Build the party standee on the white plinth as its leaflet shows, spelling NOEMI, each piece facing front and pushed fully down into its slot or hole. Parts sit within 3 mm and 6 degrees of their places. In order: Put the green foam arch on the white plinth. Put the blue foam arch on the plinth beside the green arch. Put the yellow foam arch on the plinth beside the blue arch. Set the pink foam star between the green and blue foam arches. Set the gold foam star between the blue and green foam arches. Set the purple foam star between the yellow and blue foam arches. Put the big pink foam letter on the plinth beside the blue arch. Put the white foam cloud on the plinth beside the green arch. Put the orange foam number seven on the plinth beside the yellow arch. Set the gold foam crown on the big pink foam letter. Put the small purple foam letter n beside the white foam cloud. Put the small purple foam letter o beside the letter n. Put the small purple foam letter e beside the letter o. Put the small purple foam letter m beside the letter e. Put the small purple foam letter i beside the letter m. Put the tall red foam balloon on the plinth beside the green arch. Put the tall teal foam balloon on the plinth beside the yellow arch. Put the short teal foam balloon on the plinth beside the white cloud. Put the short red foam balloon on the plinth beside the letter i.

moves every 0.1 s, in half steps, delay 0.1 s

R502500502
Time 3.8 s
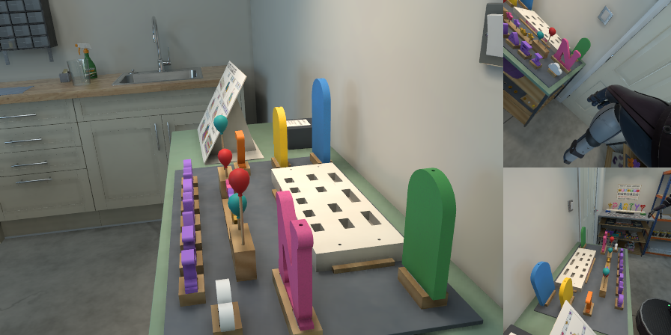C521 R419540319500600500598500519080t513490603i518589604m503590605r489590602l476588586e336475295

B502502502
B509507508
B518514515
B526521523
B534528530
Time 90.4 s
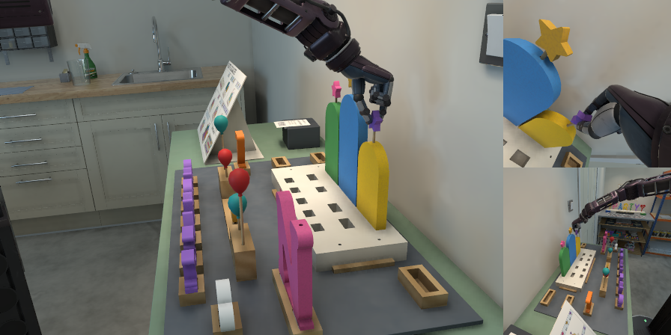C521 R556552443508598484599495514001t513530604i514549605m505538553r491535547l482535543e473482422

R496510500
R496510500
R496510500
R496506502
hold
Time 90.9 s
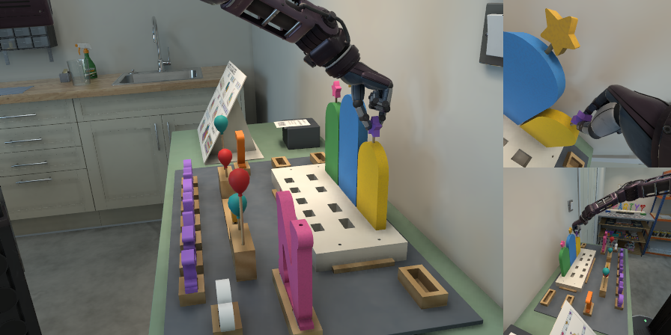C521 R556555443508598484599495514001t513530604i514549605m505538553r491535547l482535543e473484423

hold
R498502500
hold
hold
hold
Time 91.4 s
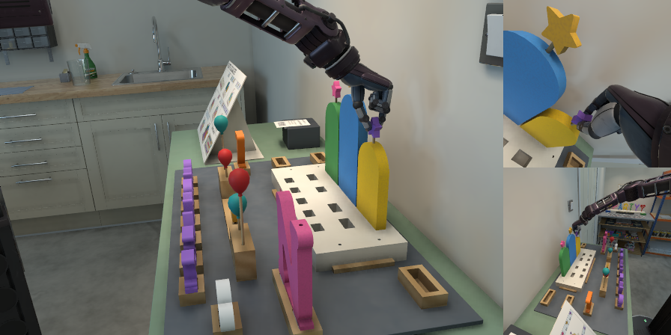C521 R556556443508598484599494514001t513530604i514549605m505538553r491535547l482535543e473484423

hold
R496496502t500508498i501491497r500501500
R498494502t500503499i500497499
R498494500t500499500i500501500r500499500
Rt500497500i500503500r500499500
Rt500495500i500505500
Rt500490500i499510500m500498503r500500503l500498502
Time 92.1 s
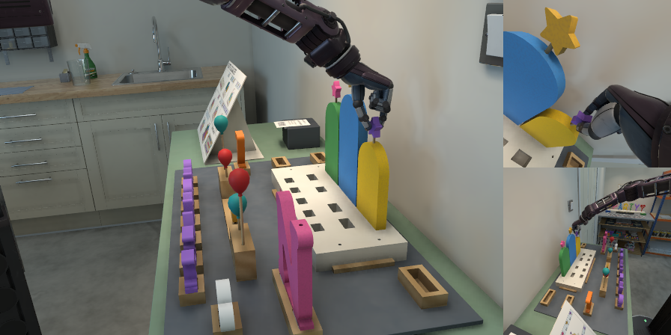C521 R556555442508598484599495514004t513528605i513551606m505538553r492535547l482535543e473484423

Rt500492500i499508500m500499503r500499503l500499502
Rm500499506r500499506l500499503
Rt500499500i500501500m500500505
R496498502m500500505l501498503
Rm500500502r500500502l501499503e496510496
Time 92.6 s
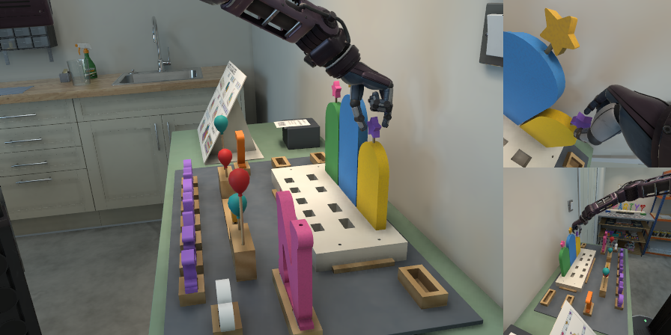C521 R556555442508598484599494514017t512519605i512560606m505536558r492534553l481534546e473484423

Rm500500502l501499503e491522495
Rm500500502r500500501e487530493
Rr500500501e487530495
Rl500500501e488532497
Re488532499
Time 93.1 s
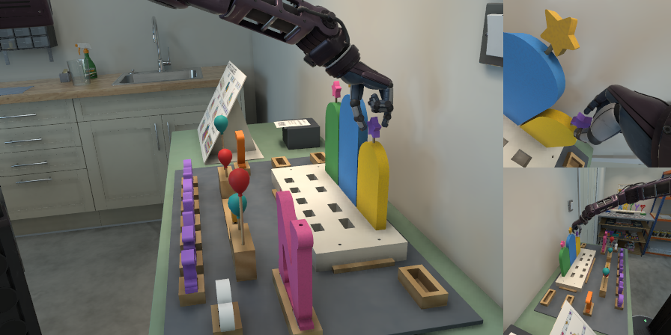C521 R556555443508598484599495514016t512519605i513560606m505536562r492534555l482532549e471488422

Re486532501
Re488534505
Re487536507
Re487538509
Re487538513
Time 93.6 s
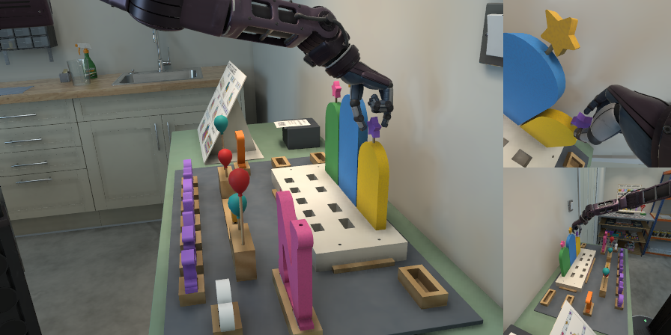C521 R556555443508598484599495514016t512519605i513560606m505536562r492534556l482532550e468496422

R498498502e486538518
R498498502500500498500e488536519
Re488538523
Re489536527
Re491536533
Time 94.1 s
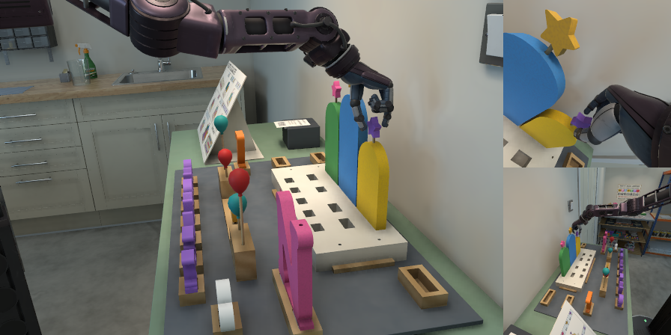C521 R556555443508598484599494514016t512519605i513560606m505536562r492534556l482532550e465505426

Re492532537
Re495524531
hold
hold
hold
